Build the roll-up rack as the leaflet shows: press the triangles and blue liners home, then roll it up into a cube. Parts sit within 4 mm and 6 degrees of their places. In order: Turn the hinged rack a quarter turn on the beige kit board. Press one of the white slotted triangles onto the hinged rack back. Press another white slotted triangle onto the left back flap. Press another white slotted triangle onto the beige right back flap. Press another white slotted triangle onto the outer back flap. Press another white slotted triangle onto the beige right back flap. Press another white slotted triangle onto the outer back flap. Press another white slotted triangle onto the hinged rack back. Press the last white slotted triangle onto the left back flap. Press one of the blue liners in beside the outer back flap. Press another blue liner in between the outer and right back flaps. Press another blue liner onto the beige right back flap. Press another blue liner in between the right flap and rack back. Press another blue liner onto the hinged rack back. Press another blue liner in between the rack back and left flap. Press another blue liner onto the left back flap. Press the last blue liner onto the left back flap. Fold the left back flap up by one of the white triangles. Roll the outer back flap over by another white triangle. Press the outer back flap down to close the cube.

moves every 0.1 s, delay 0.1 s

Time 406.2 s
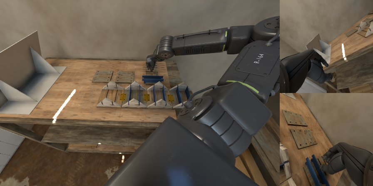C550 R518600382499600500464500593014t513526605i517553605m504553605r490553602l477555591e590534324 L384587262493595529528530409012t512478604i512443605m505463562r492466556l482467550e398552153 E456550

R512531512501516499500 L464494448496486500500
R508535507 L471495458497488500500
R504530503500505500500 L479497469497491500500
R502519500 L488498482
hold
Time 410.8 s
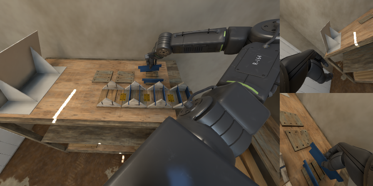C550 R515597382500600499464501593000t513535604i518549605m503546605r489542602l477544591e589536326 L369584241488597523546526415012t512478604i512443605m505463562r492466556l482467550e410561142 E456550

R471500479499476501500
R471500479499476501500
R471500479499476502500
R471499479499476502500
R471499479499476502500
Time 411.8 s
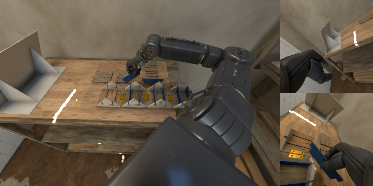C550 R490597365499600496413501548000t513535604i517548605m503546605r489543602l477544591e583559334 L369584241488597522546526415012t512478604i512443605m505463562r492466556l482467550e410561142 E456550

R471499479499476502500
R471499479499476502500e470526511
R471500479499476501500e470516512
R471499479499476501500e470507513
R472500479499476501500e471502513
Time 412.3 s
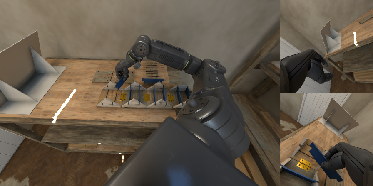C550 R478598357499600494401500515000t513535604i517548605m503546605r489543602l477544591e571573338 L369584241488597522546526415012t512478604i512443605m505463562r492466556l482467550e410561142 E456550

R474507481499479501500e474501511
R478515484500482501500
R486520490500488501500
R494521495i500494498m500498499r501498499
R499515498
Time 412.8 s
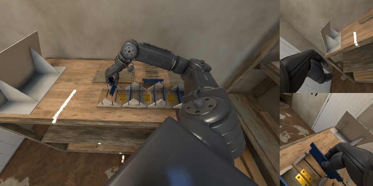C550 R468602350500600493401499486000t513535604i517548605m503546605r489543602l477544591e561575342 L369584241488597523546526415012t512478604i512443605m505463562r492466556l482467550e410561142 E456550

hold
hold
hold
hold
hold
hold
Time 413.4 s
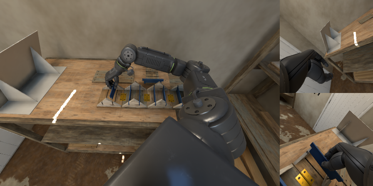C550 R467605349500600493401499484000t513535604i517549605m503546605r490543602l477544591e561576342 L369584241488597523546526415012t512478604i512443605m505463562r492466556l482467550e410561142 E456550

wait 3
R502504500499497502500
R503508500499495504500
R503510501498496504500
R502509501
R501507500
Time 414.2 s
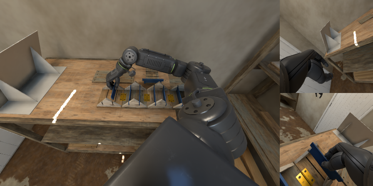C550 R467608349497600492402495480000t513535604i517549605m503546605r490543602l477544591e562577341 L369584241488597523546526415012t512478604i512443605m505463562r492466556l482467550e410561142 E456550

R500505500
R500503501
R501501502
R501501501502500500500
R501501499504500500500
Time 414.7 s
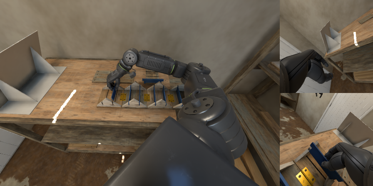C550 R467610350496600491402495480000t513535604i517549605m503546605r490543602l477544591e562578341 L369584241488597523546526415012t512478604i512443605m505463562r492466556l482467550e410561142 E456550

R501503497506500500500
R501504497506500500500
R501506497
R501507498502500500500
R501506499
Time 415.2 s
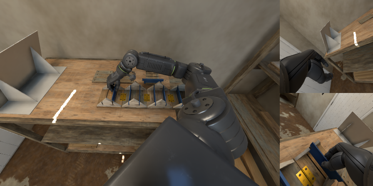C550 R467612350496600498402496480000t513535604i517549605m503546605r490543602l477544591e563578341 L369584241488597523546526415012t512478604i512443605m505463562r492466556l482467550e410561142 E456550

R501504499
R501502499
hold
hold
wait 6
R499501500500500496500
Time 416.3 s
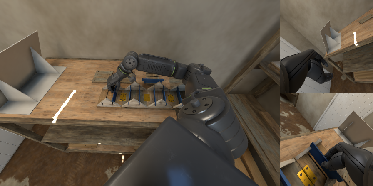C550 R467613349497600498402496480000t513535604i517549605m503546605r490543602l477544591e563579340 L369584241488597523546526415012t512478604i512443605m505463562r492466556l482467550e410561142 E456550

R498502500501499493500
R498503500501499493500
R498503500
R498501499
R498500499
